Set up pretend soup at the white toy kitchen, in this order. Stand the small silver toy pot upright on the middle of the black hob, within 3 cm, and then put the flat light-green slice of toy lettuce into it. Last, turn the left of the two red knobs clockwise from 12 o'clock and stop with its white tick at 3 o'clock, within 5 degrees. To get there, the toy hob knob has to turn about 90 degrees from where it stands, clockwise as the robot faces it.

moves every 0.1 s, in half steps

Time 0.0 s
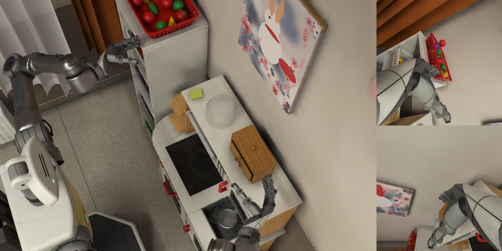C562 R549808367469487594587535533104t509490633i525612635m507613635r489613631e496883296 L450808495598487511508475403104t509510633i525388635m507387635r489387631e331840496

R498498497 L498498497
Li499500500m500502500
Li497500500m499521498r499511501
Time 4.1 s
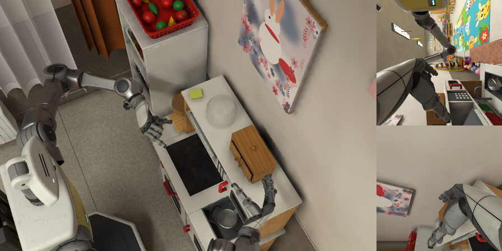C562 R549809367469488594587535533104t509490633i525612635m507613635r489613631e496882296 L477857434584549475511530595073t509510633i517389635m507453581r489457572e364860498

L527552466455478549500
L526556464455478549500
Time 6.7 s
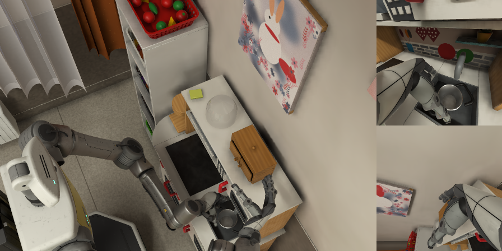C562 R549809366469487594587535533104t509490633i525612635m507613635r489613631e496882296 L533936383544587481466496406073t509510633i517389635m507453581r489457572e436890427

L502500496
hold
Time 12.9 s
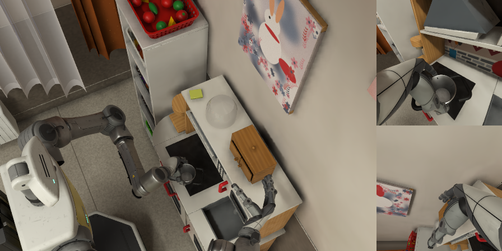C562 R549809366469487594587535533104t509490633i525612635m507613635r489613631e496883296 L495924423547588494496496400049t511494634i517405636m507452567r489453560e414886466

L525532592502490499500t500479499e481482534
L527534575502492499500t500479499e487488521
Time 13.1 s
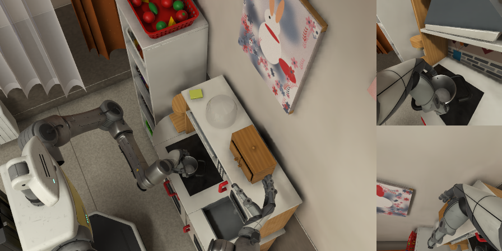C562 R549809366469487594587535533104t509490633i525612635m507613635r489613631e496882296 L498927433547588497500496400049t511494634i517405636m507452567r489453560e412884470

L524530558500494500500t500479499e495492512
L520524544500496500500t500479499e500494504
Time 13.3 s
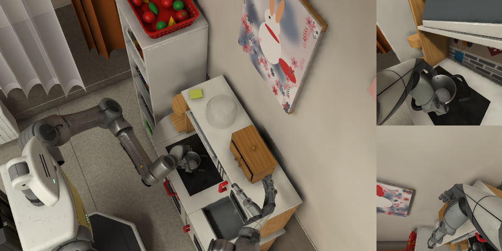C562 R549809367469487594587535533104t509490633i525612635m507613635r489613631e496882296 L501931440547588498502496400049t511494634i517405636m507452567r489453560e411883472

L516522532t500479499e501496502
L512518521502498499500t500479499e502500499
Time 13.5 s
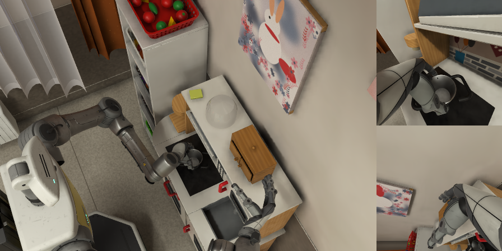C562 R549809366469487594587535533104t509490633i525612635m507613635r489613631e496882296 L503934443547589498503497400049t511494634i517405636m507452567r489453560e411882472

L508516514t500479499
L504516507t500479499
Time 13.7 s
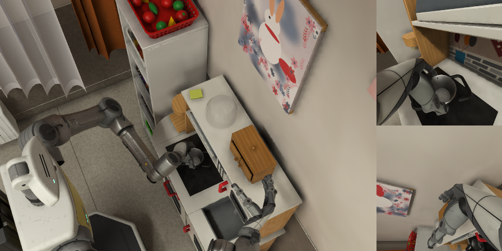C562 R549809367469487594587535533104t509490633i525612635m507613635r489613631e496883296 L504936445547588499504497400049t511494634i517405636m507452567r489453560e412883472

L499516503t500479499e493516488
L497510499t500479499
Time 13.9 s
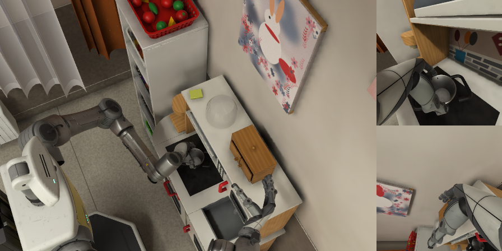C562 R549809366469487594587535533104t509490633i525612635m507613635r489613631e496882296 L504938445547588499504497400049t511494634i517405636m507452567r489453560e411884471

Lt501479499
Lt501479499
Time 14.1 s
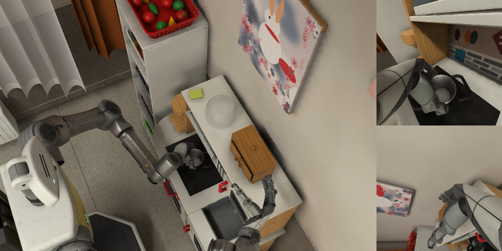C562 R549809366469487594587535533104t509490633i525612635m507613635r489613631e496882296 L504938445547588499504497400049t511494634i517405636m507452567r489453560e410885470

Lt501479499
Lt500484500i500516500
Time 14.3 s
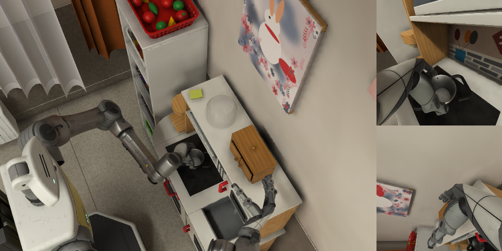C562 R549809366469487594587535533104t509490633i525612635m507613635r489613631e496882296 L504938445547588499504497400049t511494634i517405636m507452567r489453560e410885470

Lt500495500i500505500
Lt500501500i500499500
